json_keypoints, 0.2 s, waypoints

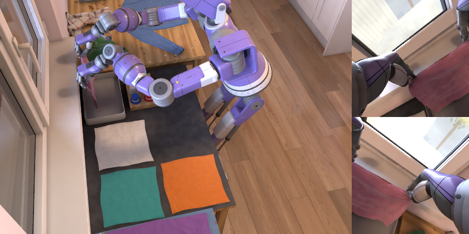R 670 -207 232, 26 0 -96, 96 -2 26, 0, tips 19 50 121, 23 59 127, 4 46 122, -13 47 122. L 671 -16 231, 26 0 -97, -97 1 -26, 0, tips 13 -42 124, 22 -53 126, 3 -51 125, -12 -47 122. Base. Camera 519 1186 1392, -14 -61 -78, -97 23 -1
{"right": {"points": [637.9, -207.8, 348.1, 660.0, -207.3, 229.7, 679.3, -207.6, 235.0], "thumb": [19.3, 49.9, 120.7], "index": [22.5, 59.3, 127.1], "middle": [3.6, 46.5, 122.4], "ring": [-12.9, 46.9, 122.0]}, "left": {"points": [640.2, -16.7, 346.8, 661.5, -16.4, 228.2, 680.8, -16.6, 233.4], "thumb": [12.7, -42.5, 123.8], "index": [21.7, -52.6, 126.3], "middle": [3.2, -51.0, 125.1], "ring": [-12.3, -47.0, 121.7]}, "base": [0.0, 0.0, 0.000]}

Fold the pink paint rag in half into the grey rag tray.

{"right": {"points": [642.3, -207.7, 327.9, 665.2, -207.5, 209.7, 684.5, -207.7, 215.1], "thumb": [21.8, 80.5, 99.8], "index": [18.6, 28.0, 111.5], "middle": [4.9, 41.4, 118.6], "ring": [-12.9, 46.8, 122.0]}, "left": {"points": [643.6, -16.4, 326.3, 666.9, -16.6, 208.2, 686.1, -16.8, 213.6], "thumb": [21.4, -84.2, 97.1], "index": [18.1, -23.4, 110.5], "middle": [4.9, -39.0, 118.3], "ring": [-12.3, -47.2, 121.7]}}
